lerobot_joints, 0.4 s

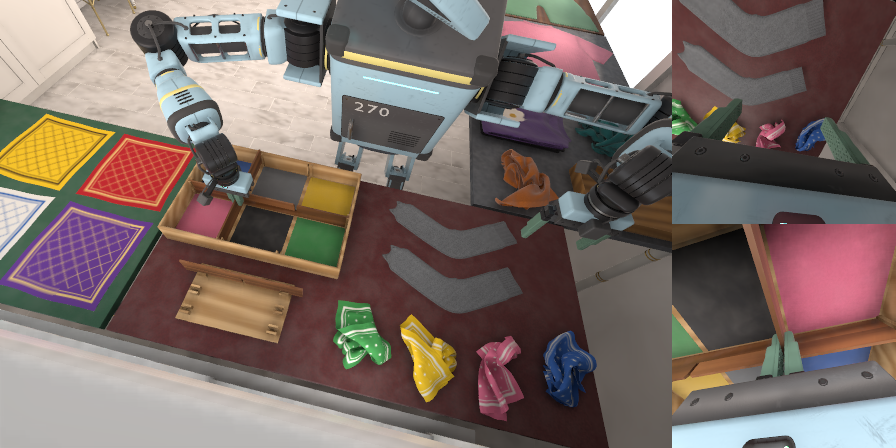R joints 106 77 -105 124 81 -77 48, 348 -364 64, -9 0 -100, 1 -100 0, 4. L joints 143 80 -108 122 -79 99 -137, 374 396 260, -1 1 -100, -1 100 1, 110. Torso joints 445. Base. Camera 785 -43 793, -51 -4 -86, -22 97 9
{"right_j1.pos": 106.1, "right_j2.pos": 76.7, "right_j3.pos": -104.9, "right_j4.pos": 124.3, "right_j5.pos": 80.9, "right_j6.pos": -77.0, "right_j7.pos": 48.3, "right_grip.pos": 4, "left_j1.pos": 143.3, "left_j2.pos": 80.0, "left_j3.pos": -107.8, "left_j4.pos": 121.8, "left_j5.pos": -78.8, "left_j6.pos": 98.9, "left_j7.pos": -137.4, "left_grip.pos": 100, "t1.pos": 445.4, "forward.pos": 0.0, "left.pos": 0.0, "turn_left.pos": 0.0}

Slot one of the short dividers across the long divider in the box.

{"right_j1.pos": 104.9, "right_j2.pos": 76.3, "right_j3.pos": -105.4, "right_j4.pos": 123.7, "right_j5.pos": 79.9, "right_j6.pos": -75.8, "right_j7.pos": 48.3, "right_grip.pos": 0, "left_j1.pos": 143.3, "left_j2.pos": 80.0, "left_j3.pos": -107.8, "left_j4.pos": 121.8, "left_j5.pos": -78.8, "left_j6.pos": 98.9, "left_j7.pos": -137.4, "left_grip.pos": 100, "t1.pos": 445.4, "forward.pos": 0.0, "left.pos": 0.0, "turn_left.pos": 0.0}
